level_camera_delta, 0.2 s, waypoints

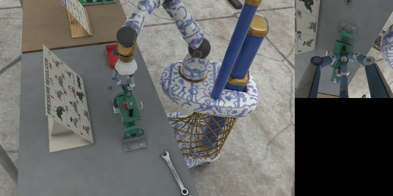R -38 840 800, 0 100 0, 100 0 8, 24, tips 0 -20 147, 17 10 147, -17 10 147. Base. Camera 1063, 5 76 65, 100 -7 0

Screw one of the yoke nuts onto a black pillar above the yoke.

R500501500500501500493t500505500i495497500m505497500 B500500500
